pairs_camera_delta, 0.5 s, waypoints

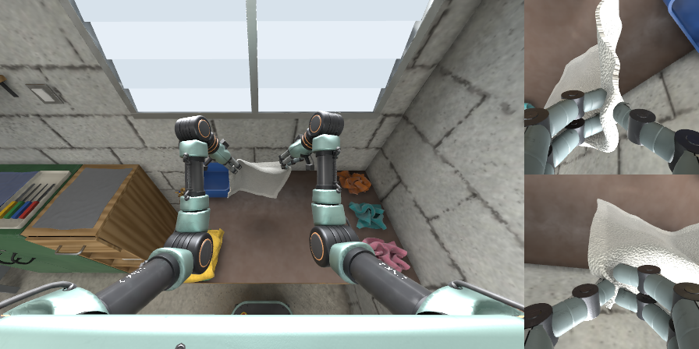R 98 -41 683, -33 41 85, -90 13 -42, 0, tips 0 -5 141, 12 9 145, -12 9 145. L -109 -33 677, 33 37 87, -65 -58 49, 3, tips 0 9 143, 12 -11 145, -12 -11 145. Base. Head 0 50. Camera 857, 0 -64 -77

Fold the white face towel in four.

R: position x=-2 y=+0 z=+0 rotation rx=+0.1 ry=+0.3 rz=-0.3 thumb thumb_x=+0 thumb_y=+19 thumb_z=-12 index index_x=+0 index_y=-19 index_z=-9 middle middle_x=+0 middle_y=-19 middle_z=-10 | L: position x=-2 y=+0 z=+0 rotation rx=+0.1 ry=+0.1 rz=-0.1 grip=-3 thumb thumb_x=+0 thumb_y=-23 thumb_z=-14 index index_x=+0 index_y=+22 index_z=-11 middle middle_x=+0 middle_y=+20 middle_z=-9 | base forward=-1 left=-77 turn_left=+0.0 | head pan=+0.0 tilt=-0.1
